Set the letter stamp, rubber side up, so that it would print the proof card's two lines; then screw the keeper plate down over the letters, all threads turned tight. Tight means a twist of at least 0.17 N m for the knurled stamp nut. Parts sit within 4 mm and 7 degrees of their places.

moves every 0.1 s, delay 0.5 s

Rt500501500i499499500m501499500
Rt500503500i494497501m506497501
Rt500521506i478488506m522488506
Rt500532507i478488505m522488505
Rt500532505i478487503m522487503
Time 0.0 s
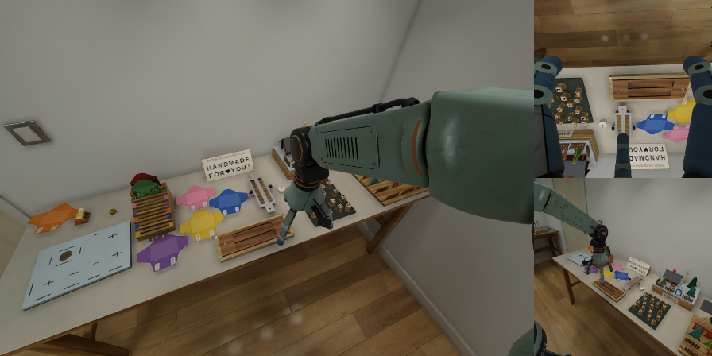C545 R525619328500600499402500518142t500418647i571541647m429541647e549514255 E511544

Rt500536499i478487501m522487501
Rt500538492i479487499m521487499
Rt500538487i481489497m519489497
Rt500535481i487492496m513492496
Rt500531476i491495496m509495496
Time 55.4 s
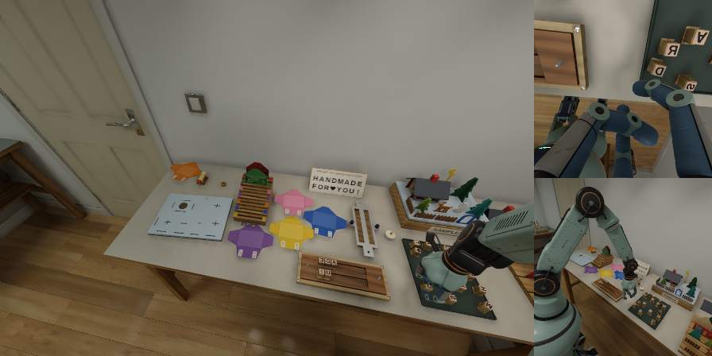C545 R624661300500600500580501439032t500529602i519511647m481511647e590527265 E511544

R544510492500508499500
R528513495500505499500
R513514498500503499500
R504509500
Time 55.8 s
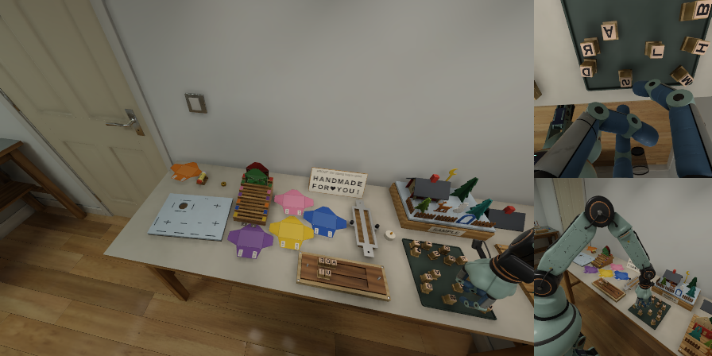C545 R651662295499600500568501427032t500529602i519511647m481511647e604535264 E511544

hold
hold
hold
R499505499
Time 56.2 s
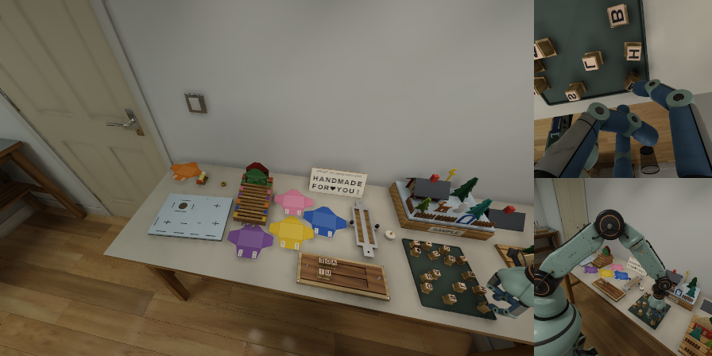C545 R667667292499600500560500420032t500529602i519511647m481511647e613542264 E511544

R499510498
R499512498
R500510499
R500507500
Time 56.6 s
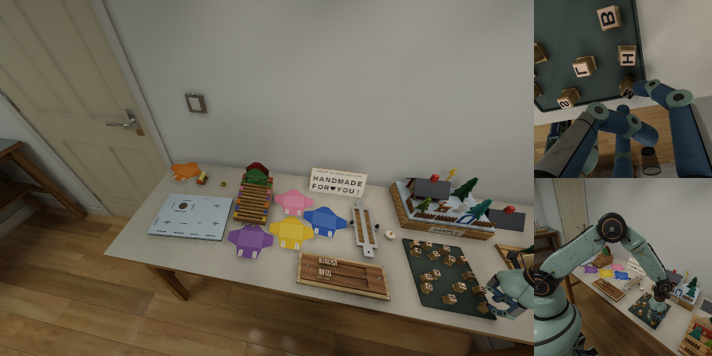C545 R667668292500600500560500420032t500529602i519511647m481511647e613543264 E511544

R500504500
R500502500
hold
hold
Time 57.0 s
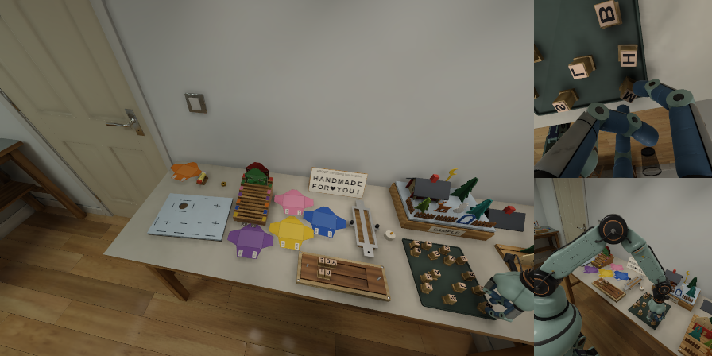C545 R667672291500600500560500420032t500529602i519511647m481511647e615545265 E511544

hold
Ri497499500m503498500
hold
Ri497498500
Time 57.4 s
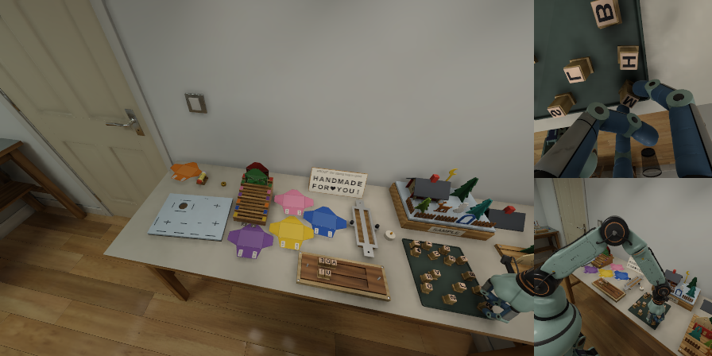C545 R667674291500600500560500420032t500529602i519511647m481511647e615546265 E511544

Ri496498500m503498500
Rm503498500
Ri496498499m503498500
Ri494497498m504499500
Ri494497497m505499499
Rm507499498
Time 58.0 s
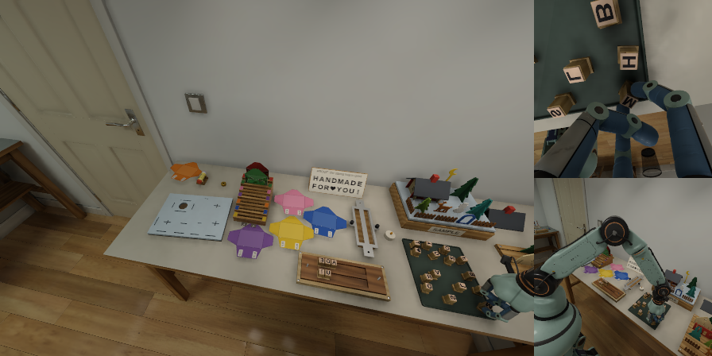C545 R667674291500600500560500420028t500529602i516509647m484509647e615546265 E511544

Ri494499498
Ri493501498m507500498
Rm507501498
R500498500
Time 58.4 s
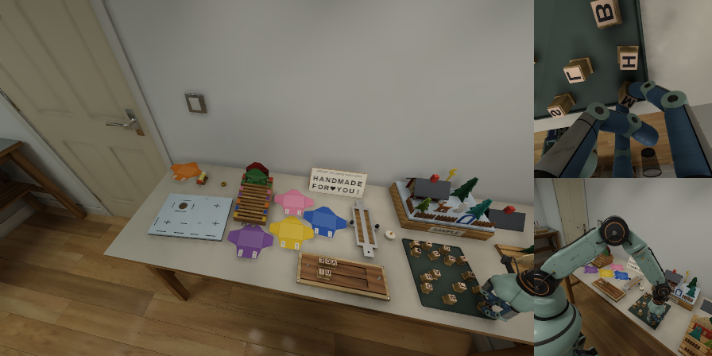C545 R667674291500600500560500420026t500529602i515507647m484508648e615546265 E511544

R500486500
R499474500500497500500
R492471502500484500500
R484474504500469500500
